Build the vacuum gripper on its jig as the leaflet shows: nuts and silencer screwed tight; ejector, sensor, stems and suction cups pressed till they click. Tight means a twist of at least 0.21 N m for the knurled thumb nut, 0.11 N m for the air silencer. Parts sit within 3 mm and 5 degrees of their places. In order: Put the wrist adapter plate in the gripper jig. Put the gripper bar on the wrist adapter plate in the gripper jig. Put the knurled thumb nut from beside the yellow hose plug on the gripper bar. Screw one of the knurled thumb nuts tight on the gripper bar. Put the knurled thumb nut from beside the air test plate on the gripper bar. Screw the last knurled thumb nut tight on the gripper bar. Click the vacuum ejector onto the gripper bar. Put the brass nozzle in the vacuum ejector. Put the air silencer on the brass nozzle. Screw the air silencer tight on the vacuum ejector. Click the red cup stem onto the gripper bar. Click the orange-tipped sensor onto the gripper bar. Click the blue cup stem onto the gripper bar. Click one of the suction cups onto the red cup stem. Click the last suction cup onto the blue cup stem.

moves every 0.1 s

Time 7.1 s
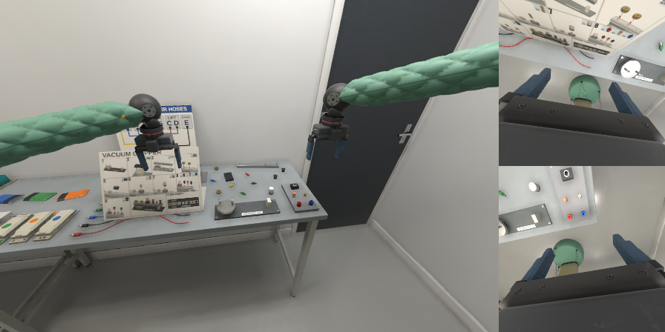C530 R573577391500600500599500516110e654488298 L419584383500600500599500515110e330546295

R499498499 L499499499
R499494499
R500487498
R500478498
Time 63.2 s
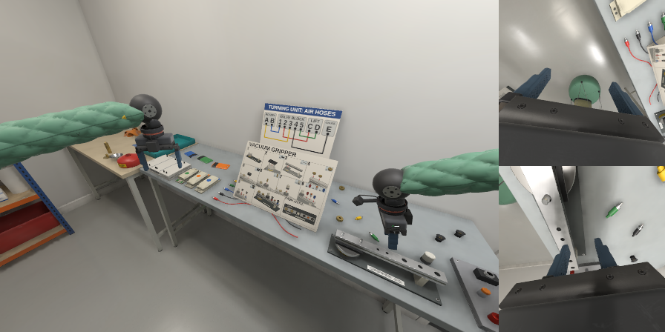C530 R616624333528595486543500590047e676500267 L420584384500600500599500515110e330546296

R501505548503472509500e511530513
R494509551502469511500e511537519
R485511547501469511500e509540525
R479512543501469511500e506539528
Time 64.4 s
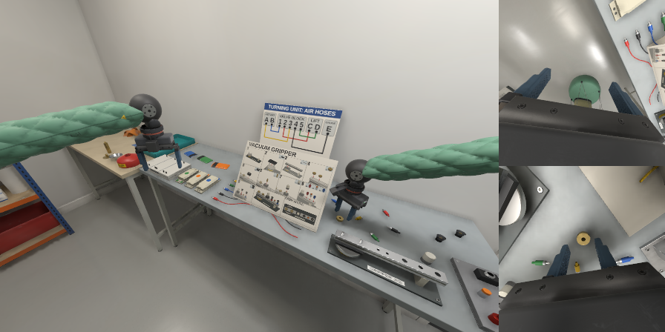C530 R601637374500600500455500589047e674518292 L420584383500600500599500515110e330546295

R496500500
R498499499
hold
hold
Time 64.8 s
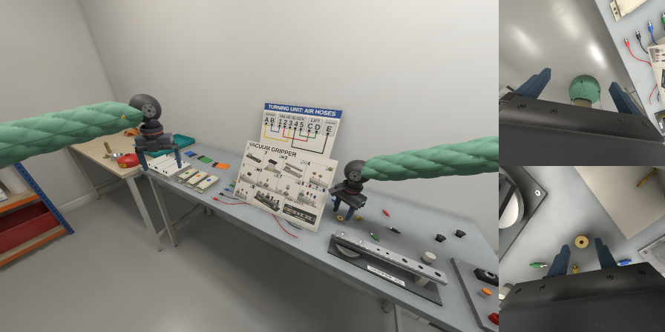C530 R600638374500600500454500589047e674518293 L419584383500600500599500515110e330546295

hold
R500506498
R500514498
R500517498
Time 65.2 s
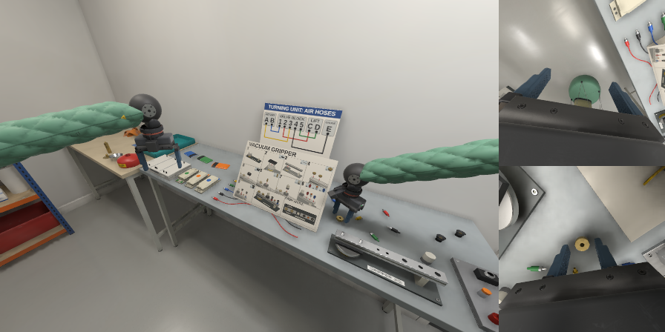C530 R600642374500600500454500589047e673519295 L419584383500600500599500515110e330546295

R499513499
hold
R500501499
R500498498
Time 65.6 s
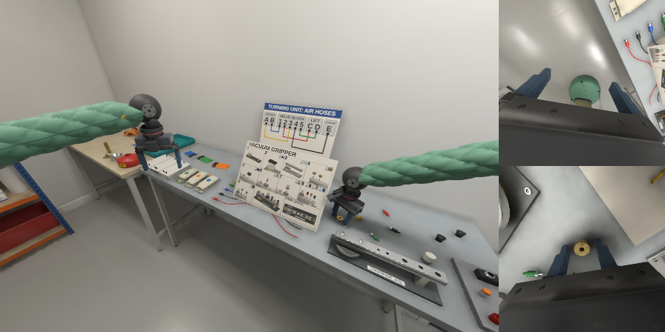C530 R600645374500600500454500589047e672520296 L419584383500600500599500515110e330546295

R500498498500500500460
R500498499500500500460
R500498499500500500460
hold
hold
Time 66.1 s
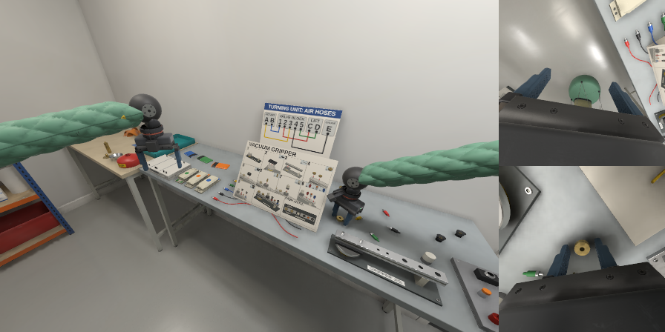C530 R600645374499600500454500589047e672520296 L419584383500600500599500515110e330546295

hold
hold
R499498499500500500460
R499498499500500500473
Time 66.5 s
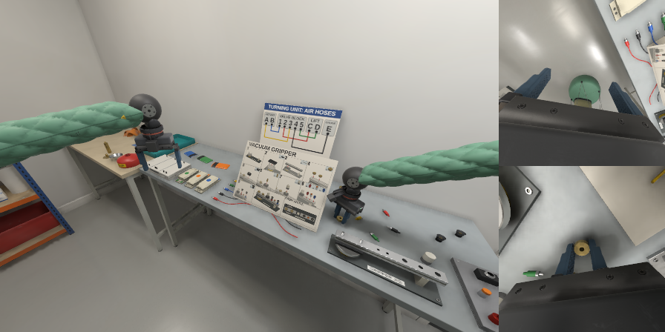C530 R600645374499600500454500589027e672520296 L419584383500600500599500515110e330546295

hold
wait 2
R502494497
R505488494500499499500
R511482487501493499500
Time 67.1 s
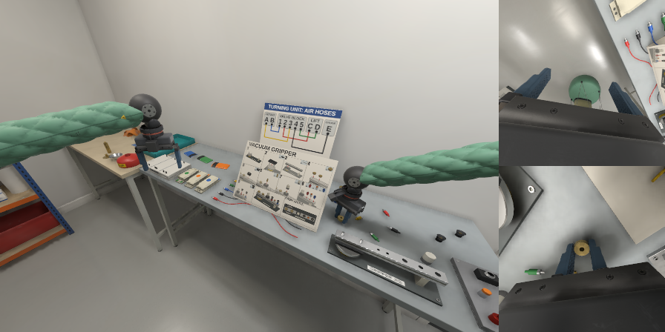C530 R601643373500600500454500589027e674520294 L419584383500600500599500515110e330546295

R514478480500485500500
R510475473500476500500
R502473470500469500500
R491473469500464499500
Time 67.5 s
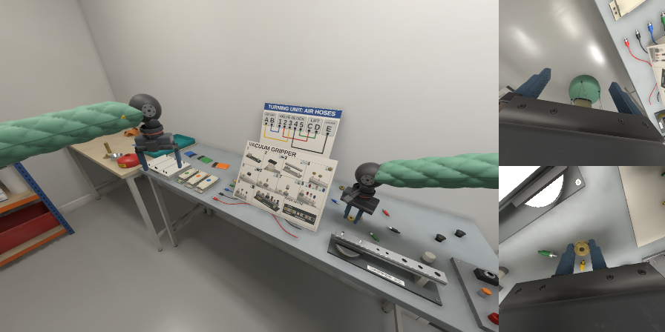C530 R604636366499600501434499575027e682525279 L419584383500600500599500515110e330546295

R483473469499460499500
R476474470499457499500
R471477471500457500500
R470482472500462500500
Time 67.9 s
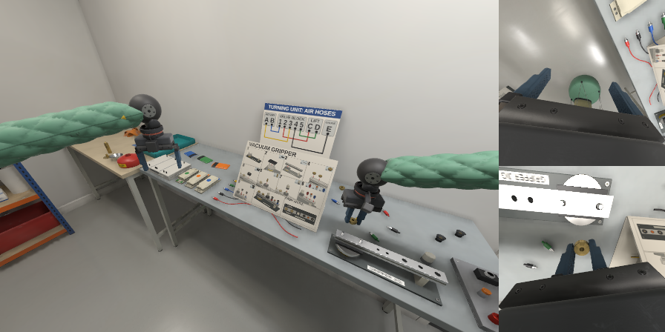C530 R597625354500600500403500526027e683524274 L419584384500600500599500515110e330546295

R472488475500469501500
R477495480499476501500
R483500485499484500500
R488500490500490500500
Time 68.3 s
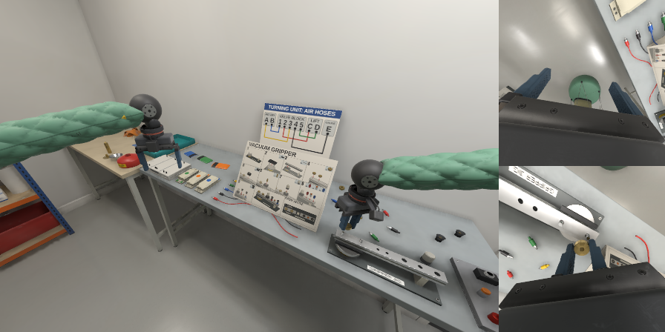C530 R586622345500600500401500485027e681521277 L419584384500600500599500515110e330546296

R491499492500493500500
R495499494500496500500
R498500496
hold
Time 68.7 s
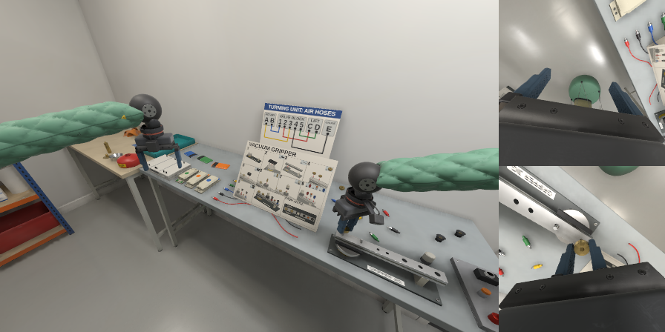C530 R583623343500600500403500476027e681520278 L419584383500600500599500515110e330546296

hold
hold
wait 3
R500499499
R500500499
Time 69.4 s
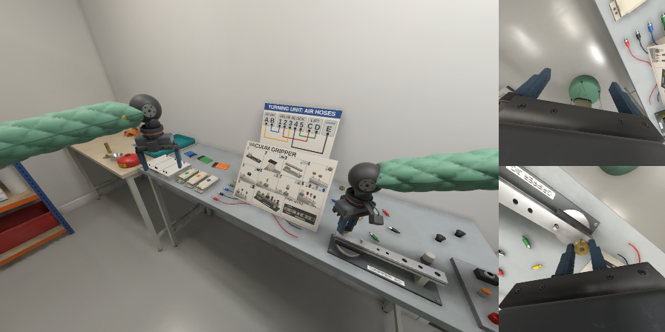C530 R583623343500600500403500476027e681520278 L419584383500600500599500515110e330546296

R500501499
R500501499
R500502499
R500503499
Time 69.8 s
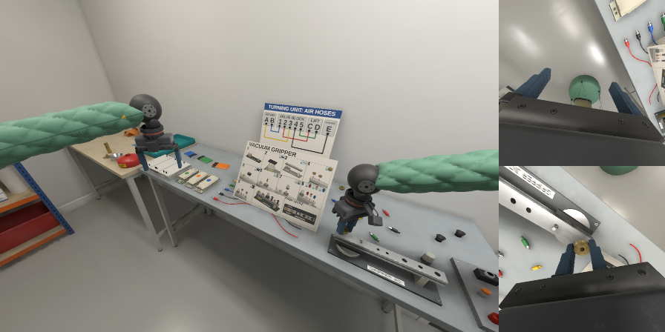C530 R583624343500600500403500476027e680520279 L419584383500600500599500515110e330546296

R500503498
R500502498
R500502498
R500503499
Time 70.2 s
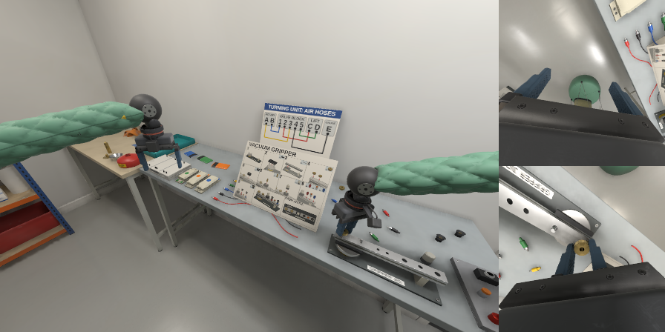C530 R583627343500600500403500476027e680520280 L419584383500600500599500515110e330546296

R500502499
hold
hold
R500500499500522500500
R500500499500544500500
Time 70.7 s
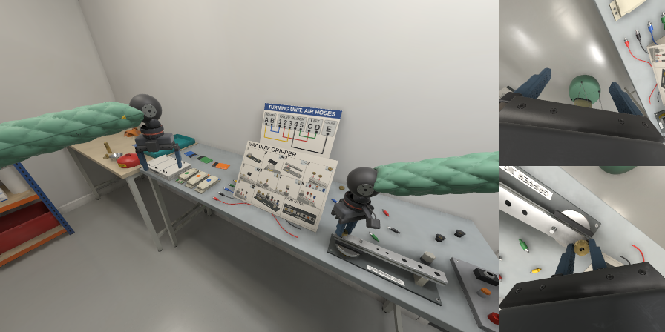C530 R583627343500600499401500486027e680520280 L420584384500600500599500515110e330546296

R500500499501556500500
R500500499501557500500
R501500499500558500500
R501500499500557500500
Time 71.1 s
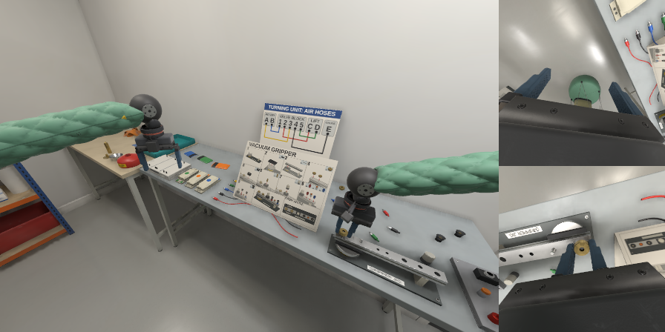C530 R583627343500600500421500561027e680519280 L420584384500600500599500515110e330546296

R501500499500557500500
R501500499500558500500
R501500499500559499500
R501500499500558499500
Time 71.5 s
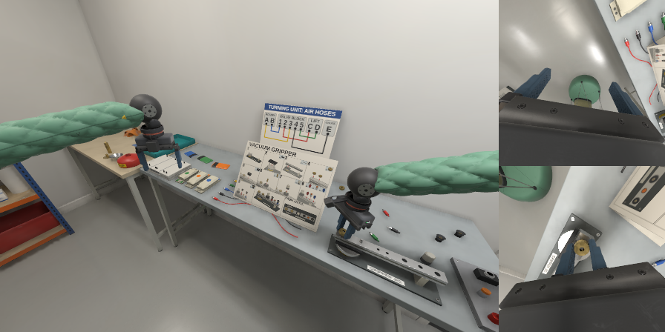C530 R583627343500600500488500599027e679518280 L420584384500600500599500515110e330546296

R501500498500558500500
R501500498500557500500
R501500498500558499500
R501500498500558499500
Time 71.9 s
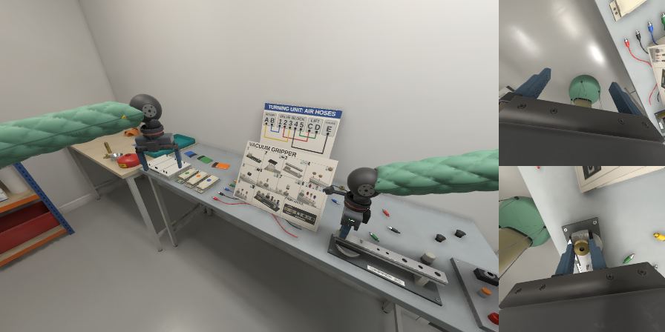C530 R583627343500600500564500577027e679517281 L420584384500600500599500515110e330546296

R500500498500558500500
R500500498500556500500
R501500498500556500500
R500500498500557500500
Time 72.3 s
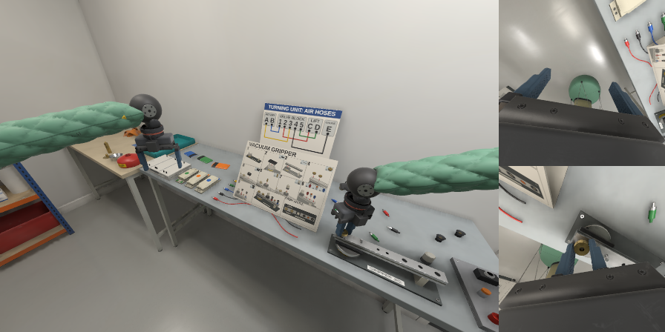C530 R583627343500600500599500517027e678515281 L420584384500600500599500515110e330546296

R500500498500557500500
R500500498500557500500
R500500498500558500500
R500500498500558500500
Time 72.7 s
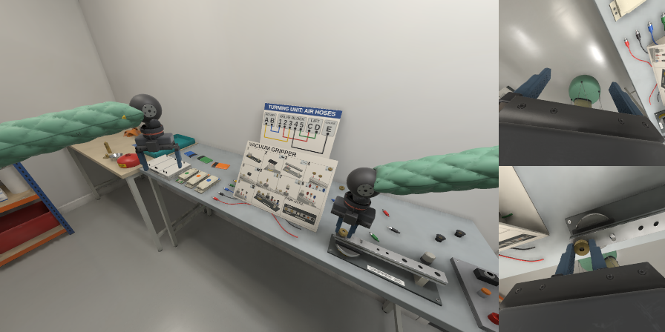C530 R583627343500600500580500440027e677514282 L420584384500600500599500515110e330546296

R500500498500557500500
R500500498500558500500
R500500498500556500500
R500500498500540500500
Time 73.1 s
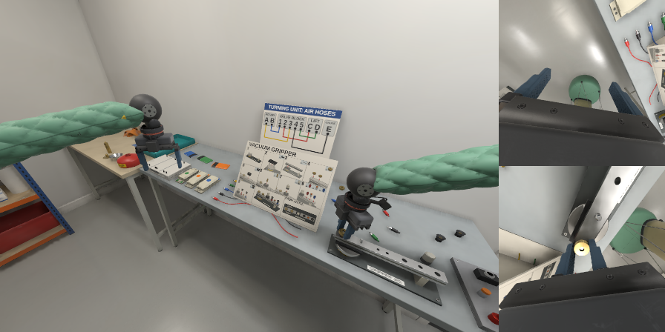C530 R583627343500600500503500400027e677512282 L420584384500600500599500515110e330546296

R500500498500517500500
hold
R500500498500501500500
hold
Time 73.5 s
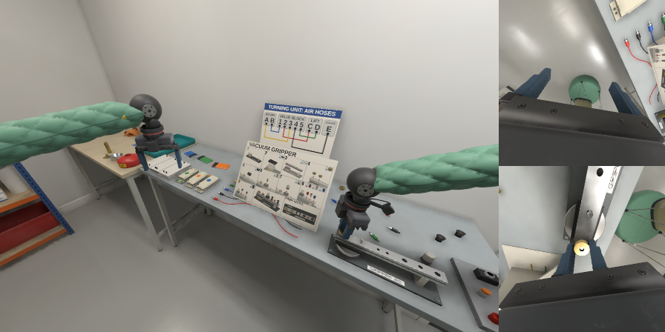C530 R583627343500600500488500401027e676512282 L420584384500600500599500515110e330546296

hold
R500498499
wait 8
R500499498500499500510
R500500498500494500509
